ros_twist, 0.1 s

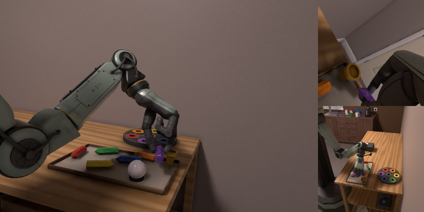R 629 -138 877, -26 -19 -95, 56 -83 1, 7, tips 20 38 148, 21 74 150, 9 54 75, -13 52 67. Base. Camera 104 -469 1098, 82 54 -16, 56 -83 7

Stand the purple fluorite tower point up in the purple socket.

twist: {linear: {x: 0.074, y: 0.068, z: 0.082}, angular: {x: 0.32, y: -0.51, z: 0.07}}
gripper: {position: 0.000}
thumb: {thumb_x: 0.000, thumb_y: 0.000, thumb_z: 0.000}
index: {index_x: 0.000, index_y: 0.011, index_z: 0.001}
middle: {middle_x: 0.000, middle_y: 0.000, middle_z: 0.000}
ring: {ring_x: 0.000, ring_y: 0.000, ring_z: 0.000}
cmd_vel: {linear: {x: 0.000, y: 0.000}, angular: {z: 0.00}}
